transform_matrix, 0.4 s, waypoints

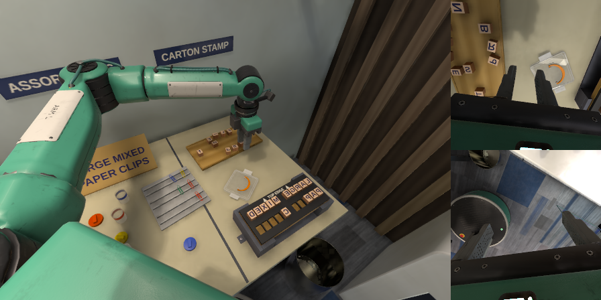R 346 -531 308, 0 0 -100, 0 -100 0, 110. L 595 149 113, -1 -1 -100, -69 -72 1, 30. Base. Head 22 45. Camera 129 28 563, 65 26 -71, 37 -93 0
right matrix: 1.000 0.000 -0.002 0.346 0.000 -1.000 0.003 -0.531 -0.002 -0.003 -1.000 0.308; gripper: 0.110
left matrix: 0.721 -0.693 -0.007 0.595 -0.693 -0.721 -0.009 0.149 0.001 0.011 -1.000 0.113; gripper: 0.030
base: 0.000 0.000 0.000
head: 0.377 0.792

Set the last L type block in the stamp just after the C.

right matrix: 1.000 0.001 -0.001 0.346 0.001 -1.000 0.002 -0.531 -0.001 -0.002 -1.000 0.307
left matrix: 0.669 -0.743 -0.004 0.703 -0.743 -0.669 -0.006 0.261 0.002 0.007 -1.000 0.065
head: 0.374 0.792
